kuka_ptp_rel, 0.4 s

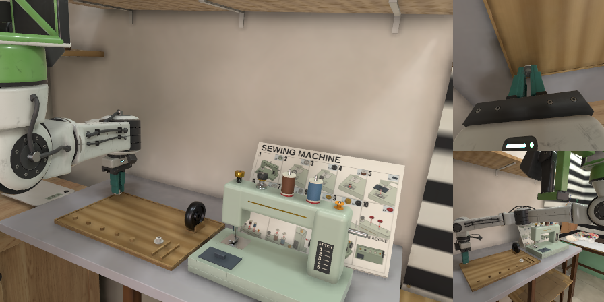R joints -20 82 -96 52 86 -81 -25, 855 441 43, 1 0 -100, -99 -14 -1, 14. Torso joints 420. Base. Camera 126 -556 540, 78 57 -27, 60 -79 6

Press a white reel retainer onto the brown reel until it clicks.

PTP_REL {A1 15.03, A2 4.25, A3 1.78, A4 21.54, A5 0.65, A6 -4.09, A7 12.64}
GRIP(7.3)
SET_torso({t1 -1.4})
